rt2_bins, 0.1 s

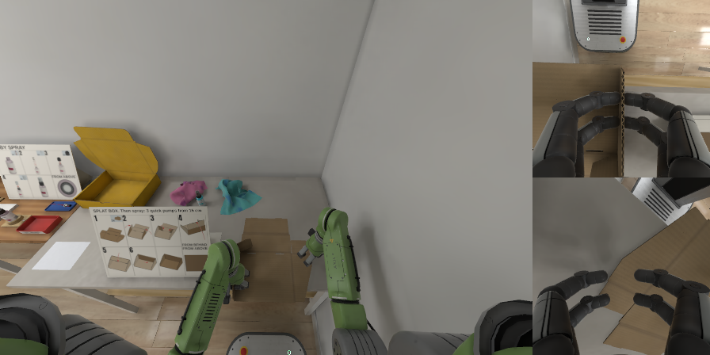R 413 -178 40, -3 12 -99, -57 82 11, 32, tips 18 -24 131, 18 24 131, -18 24 130, -18 -24 130. L 317 122 21, 0 0 -100, 0 100 0, 0, tips 18 8 129, 18 -8 130, -18 -8 131, -18 8 130. Base. Camera 113 1 781, 72 1 -70, 1 -100 0

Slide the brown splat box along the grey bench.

0 129 128 129 130 131 112 190 128 128 128 128 128 128 128 128 128 128 128 128 128 128 129 128 128 128 248 128 129 128 128 128 128 128 128 128 128 129 128 128 128 128
